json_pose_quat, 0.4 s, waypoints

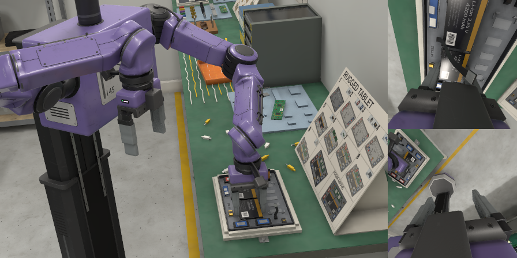R 369 -249 333, 0 0 -100, 0 -100 0, 94. L 491 -11 26, 0 0 -100, 83 55 0, 57. Base. Camera 1003 -1065 882, -47 75 -46, 87 49 -8
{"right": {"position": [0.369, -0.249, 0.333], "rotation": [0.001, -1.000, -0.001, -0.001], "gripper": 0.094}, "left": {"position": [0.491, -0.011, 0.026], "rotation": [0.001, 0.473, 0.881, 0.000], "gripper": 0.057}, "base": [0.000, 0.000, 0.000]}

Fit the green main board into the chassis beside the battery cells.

{"right": {"position": [0.370, -0.249, 0.333]}, "left": {"position": [0.491, -0.011, 0.047], "gripper": 0.072}}
